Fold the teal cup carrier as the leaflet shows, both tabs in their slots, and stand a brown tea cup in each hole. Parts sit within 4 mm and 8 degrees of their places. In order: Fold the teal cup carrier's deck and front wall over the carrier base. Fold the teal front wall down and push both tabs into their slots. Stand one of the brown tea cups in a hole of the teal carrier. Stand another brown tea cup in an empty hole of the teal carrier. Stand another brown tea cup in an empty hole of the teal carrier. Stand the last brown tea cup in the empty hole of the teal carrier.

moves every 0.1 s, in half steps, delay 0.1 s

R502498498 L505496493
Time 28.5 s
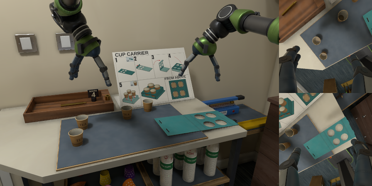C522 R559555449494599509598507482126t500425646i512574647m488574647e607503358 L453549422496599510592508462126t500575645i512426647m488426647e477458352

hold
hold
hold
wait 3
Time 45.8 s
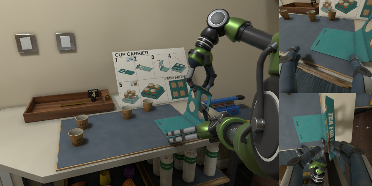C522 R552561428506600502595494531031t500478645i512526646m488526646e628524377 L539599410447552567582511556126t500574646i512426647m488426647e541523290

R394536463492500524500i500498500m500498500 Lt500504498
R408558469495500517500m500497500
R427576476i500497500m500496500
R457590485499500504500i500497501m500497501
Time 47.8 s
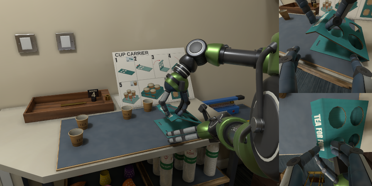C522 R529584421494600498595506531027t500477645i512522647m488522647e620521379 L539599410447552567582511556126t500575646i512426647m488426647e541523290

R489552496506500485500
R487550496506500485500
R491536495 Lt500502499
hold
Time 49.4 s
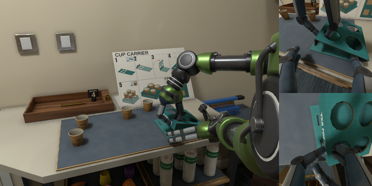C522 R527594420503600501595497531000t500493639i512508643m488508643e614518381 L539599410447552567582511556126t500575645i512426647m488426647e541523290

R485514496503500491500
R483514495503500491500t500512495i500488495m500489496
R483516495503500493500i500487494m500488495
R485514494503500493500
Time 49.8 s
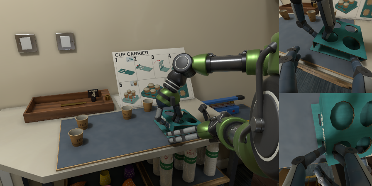C522 R525597419507600502595492530000t500493640i512508644m488508644e610517382 L539599410447552567582511556126t500575646i512426647m488426647e541523290

R489510496
R494504499
hold
hold
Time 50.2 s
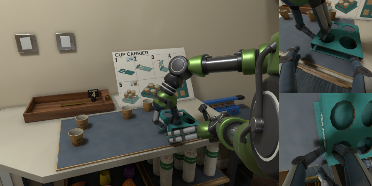C522 R523599419510599503595490530000t500493640i512508644m488508644e606515383 L539599410447552567582511556126t500575646i512426647m488426647e541523290

hold
R498500500503500491500
R496502499506500485500
R494504499507500479500
R492504499507500479500
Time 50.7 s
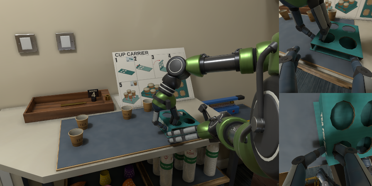C522 R523599419514599505594485530000t500493640i512508644m488508644e604514383 L539599410447552567582511556126t500575646i512426647m488426647e541523290

R494504499505500483500 Lt500503498
R496504501t500512494i500486494m500486494
R500502500
R502502502
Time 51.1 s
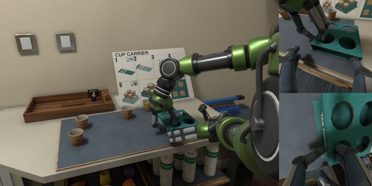C522 R523600419523597507593476529000t500494640i512509644m488509644e598510385 L539599410447552567582511556126t500575645i512426647m488426647e541523290

R505502503
R507502503
R509502503 Lt500503499
R511504504
hold
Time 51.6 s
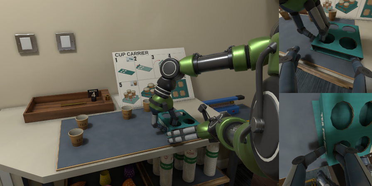C522 R523600419523597507593476529000t500494640i512508644m488508644e599510385 L539599410447552567582511556126t500576645i512426647m488426647e541523290

R507506503
R502506500 Lt500502500
R498506498
R498506498
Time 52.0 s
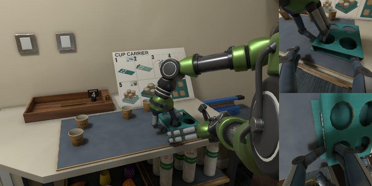C522 R524601419523597507593476529000t500494640i512508644m488508644e599510385 L539599410447552567582511556126t500575645i512426647m488426647e541523290

hold
hold
hold
Lt500500499
hold
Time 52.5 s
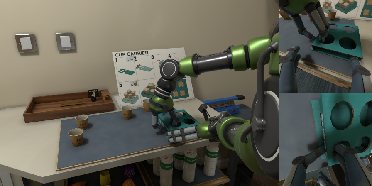C522 R523601419523597507593476529000t500494640i512508644m488508644e598510385 L539599410447552567582512556126t500575646i512426647m488426647e541523291

hold
hold
Lt500501500
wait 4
R500504500t500509496i500489496m500489496
R500502500t500503499i500496499m500496499
Rt500499500i500501500m500501500 Lt500502499
R500500502t500498500i500502500m500502500
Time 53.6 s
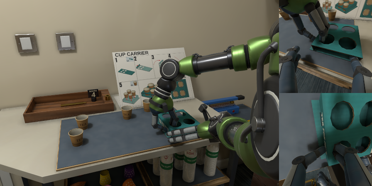C522 R523601419523597507593476529000t500494640i512509645m488509645e598510385 L540599410447552567582512556126t500574646i512426647m488426647e541523291

R502498502t500496500i500502499m500502499
R504496501t500495501i500503500m500503500
R507494503t500488504i500507501m500508501 L501502494
R507492503500498502500t500485505i500510501m500510502 L502496489
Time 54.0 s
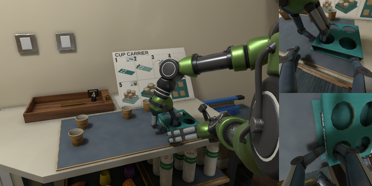C522 R523601419523597507592476529004t500491640i512513645m488512644e598510385 L539599410447552567582511556126t500575645i512426647m488426647e541523290

R511484502496500515500t500483506i500510502m500507502 L509486470
R514476502490500526500t500483505i500506501 L514474451t500495500i500505500m500504500
R516458501489500530500t500485504i500501501 L516450451496500501500t500487501i500512500m500512500
R518438501491500528500t500500501i500498500 L511428460496502499500t500487501
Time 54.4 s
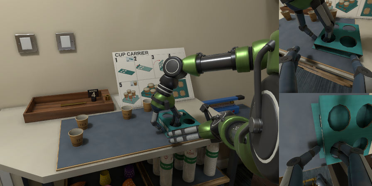C522 R524599420517598505594482530030t500475646i512523647m488521647e604513383 L540598406446553566582514556126t500575645i512427647m488427647e539522287

R522438500493500521500t500506499 L503432483493504497500t500488500i500510499m500510499
R530452495496500515500t500508499 L493454507491504495500t500490499i500510499m500510499
R536466494498502511500t500505499 L487476529491506493500t500490500i500511500m500511500
R539474491497502509500 L482486539491506493500t500489500i500512500m500512500
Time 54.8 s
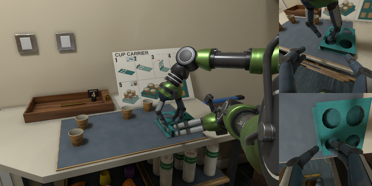C522 R527590420503600501595496530028t500476646i512521647m488521647e614519380 L541588402448556564583515554099t500558646i512442647m488442647e537519280

R539474491497502507500 L481488542493506493500t500488500i500512500m500512500
R545476488497502507500 L479488546490508491500t500489500i500512500m500512500
R570478480498504511500 L469488566486510488500t500498500i500502500m500502500
R601484471495506517500 L456486590481514485500t500490499i500508500m500508500
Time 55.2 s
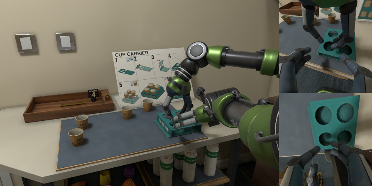C522 R533585419499600500596501529026t500478646i512521647m488521647e622522377 L537586409452562563585514551071t500545646i512456647m488456647e543521283

R624486463493508521500 L447482608479516481500t500499500i500501500m500501500
R640496454491508522500m500509502 L436474624479514481500t500487499i500508499m500508499
R500498500503500504500t500502499i500502501m500517505 L502502502498502498500t500498501i500501500m500501500
Rt500502500m500519506 Lt500489499i500507499m500507499
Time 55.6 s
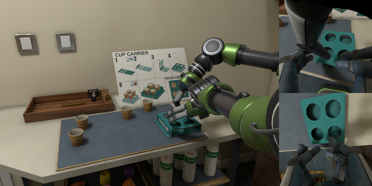C522 R541582418493600499596507527017t500478646i512518646m488506642e631525372 L535586416458567561588515544067t500545645i512461646m488461646e547523291

Ri500502502m500522506 Lt500481497i500513498m500513498
Ri500501501m500521505 Lt500474495i500517497m500517497
Rm500523505
Ri500502501m500524505 Lt500506503i500490502m500490502
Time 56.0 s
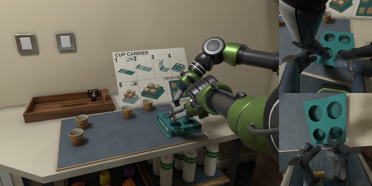C522 R540581418490600499596510527017t500480646i512518647m488510644e632525372 L535586416460568561589514543041t500532643i512474645m488474645e547523291

Ri500501500m500525505 Lt500515504i500484503m500484503
Ri500500499m500526504 L496496499t500515503
R508506497m500523503 Lt500507501
R506504501t500498500i500502500m500524502 Lt500501501
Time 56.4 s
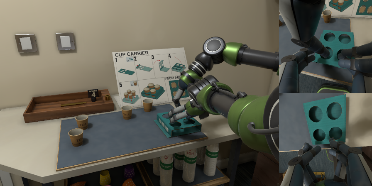C522 R540580418490599499596510527021t500480646i512519647m488518647e632525372 L535587416460568561589514543062t500544645i512464647m488464647e547523291

R500494514i500502500m500523501 L498496498t500496501
R497482531 L499494496t500493501
R500470547502502500500 Lt500490501
R509458555500504502500m500516501 L501496492t500489500
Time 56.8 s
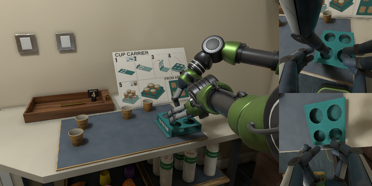C522 R540579420490600499596509527027t500478646i512521646m488525647e631525373 L535586416459568561589515543069t500549646i512462647m488462647e547524292

R540442554499510504500m500509501 L503496491t500490500
R569424551499516506500m500488499 L500496498498500498500t500497499
R593416549499520506500m500483499 L483492531493504493500t500501499
R605414547497522509500m500484498 L465488567486508488500
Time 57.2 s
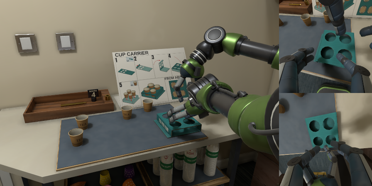C522 R544571429488599500597511522034t500478646i512521646m488537648e631524375 L534586416460569560589514543058t500537646i512462647m488462647e547523291

R607414547497522509500 L449484596481510485500
R608416549497522509500 L443484607479512483500
R605414547497522507500 L441482609477512482500
R598420542497520507500 L441482607477512482500
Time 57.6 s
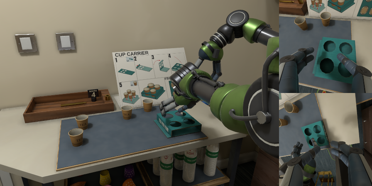C522 R562556437483599500598517510026t500478646i512521646m488522646e638526372 L528584429468577556592511538060t500539645i512462647m488462647e547526307

R569442527 L443480605477510482500
L443480605479510483500
L441482607479510483500
L441488607481510483500
